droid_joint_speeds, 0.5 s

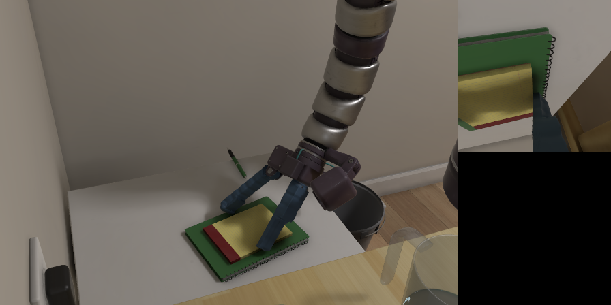R joints 36 24 -22 29 -28 -20 20, 588 -40 633, 61 32 -73, -34 93 12, 112. Torso joints 143. Camera 878 534 1288, -29 -77 -57, -94 34 2

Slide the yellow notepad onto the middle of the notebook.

[-0.06, 0.02, 0.09, -0.05, 0.14, 0.08, 0.06, 0.03, 0.000]
